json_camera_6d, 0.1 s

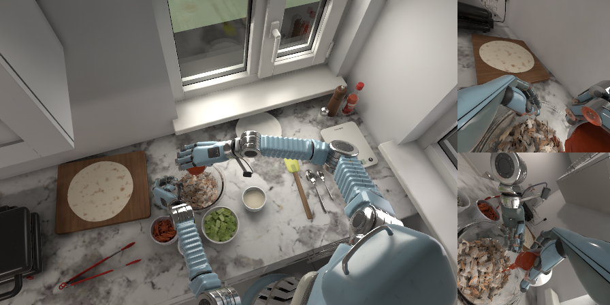R -119 44 1161, -20 21 96, -97 10 -23, 82, tips 17 37 130, 25 136 127, 6 135 127, -11 132 122, -28 131 106. L -213 108 1214, 43 -42 80, 89 2 -46, 1, tips 17 -81 125, 25 -97 126, 7 -100 126, -11 -101 123, -28 -99 106. Camera 1194, 1 -47 -88
{"right": {"position": [-0.119, 0.044, 1.161], "rotation": [0.140, 0.973, -0.183, -0.969, 0.097, -0.227], "gripper": 0.082, "thumb": [0.017, 0.037, 0.130], "index": [0.025, 0.136, 0.127], "middle": [0.006, 0.135, 0.127], "ring": [-0.011, 0.132, 0.122], "little": [-0.028, 0.131, 0.106]}, "left": {"position": [-0.213, 0.108, 1.214], "rotation": [-0.177, -0.907, -0.381, 0.887, 0.021, -0.462], "gripper": 0.001, "thumb": [0.017, -0.081, 0.125], "index": [0.025, -0.097, 0.126], "middle": [0.007, -0.100, 0.126], "ring": [-0.011, -0.101, 0.123], "little": [-0.028, -0.099, 0.106]}}

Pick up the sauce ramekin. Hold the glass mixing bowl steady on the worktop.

{"right": {"position": [-0.120, 0.049, 1.158], "rotation": [0.222, 0.972, -0.073, -0.940, 0.194, -0.281], "gripper": 0.067, "thumb": [0.017, 0.046, 0.130], "index": [0.024, 0.124, 0.127], "middle": [0.006, 0.129, 0.127], "ring": [-0.011, 0.130, 0.122], "little": [-0.028, 0.131, 0.106]}, "left": {"position": [-0.212, 0.107, 1.213], "rotation": [-0.178, -0.907, -0.381, 0.886, 0.021, -0.464], "gripper": 0.000, "thumb": [0.018, -0.088, 0.122], "index": [0.024, -0.091, 0.125], "middle": [0.006, -0.097, 0.125], "ring": [-0.011, -0.100, 0.123], "little": [-0.028, -0.099, 0.106]}}
